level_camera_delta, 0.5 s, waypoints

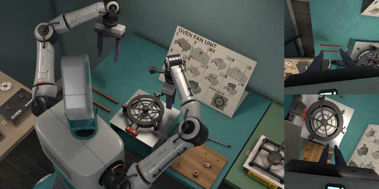R 133 1399 1054, 1 100 0, 39 0 92, 22. L -145 1362 1297, -10 97 -24, 93 0 -37, 70. Base. Camera 2419, 1 79 62, 100 -1 0

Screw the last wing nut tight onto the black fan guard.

R611569351500483500500 L500501500 B500500500
